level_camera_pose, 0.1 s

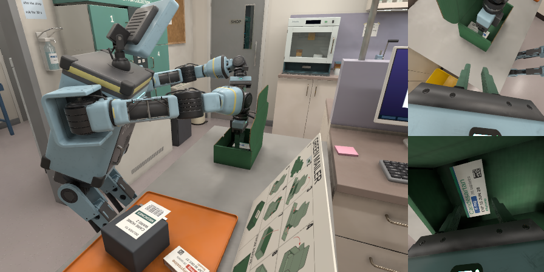R 162 477 1016, 1 100 0, -40 0 -92, 70. L 191 326 1238, -3 77 -63, -100 1 6, 26. Base. Camera 506, 0 40 92, 100 1 0
R540619504501600500460500408070 L548581560497577437400501506026 B500500500

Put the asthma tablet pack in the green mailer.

R540605503501600500460500408073
